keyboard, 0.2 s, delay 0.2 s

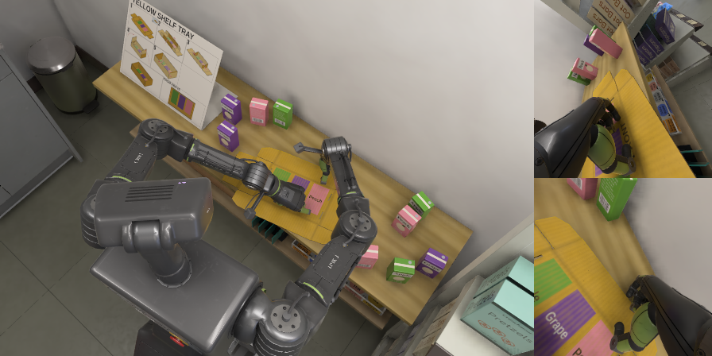R 165 1309 710, -5 94 -33, 15 33 93, 31, tips 16 17 107, 16 81 108, 6 44 75, -10 41 66, -22 39 60. L 61 1317 600, 9 97 24, -92 -1 38, 28, tips 16 -17 107, 16 -76 107, 6 -44 75, -10 -40 66, -21 -39 59. Base. Camera 2116, -1 88 47, 100 1 0

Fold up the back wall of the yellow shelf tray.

R> r4 s1 k2 j1 x15 L> w1 z4
